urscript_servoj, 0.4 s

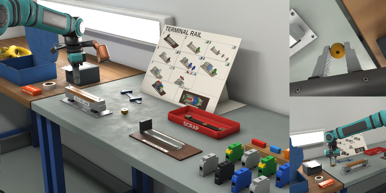R joints 2 10 99 0 71 54, 741 -21 60, 0 0 -100, 82 57 0, 25. Camera -1008 -910 635, 90 30 -32, 31 -95 -3
servoj([0.0301, 0.1662, 1.7301, 0.0000, 1.2407, 0.9370])
rq_move(197)

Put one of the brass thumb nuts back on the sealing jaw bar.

servoj([0.0312, 0.1524, 1.6893, 0.0016, 1.2984, -0.0418])
rq_move(254)
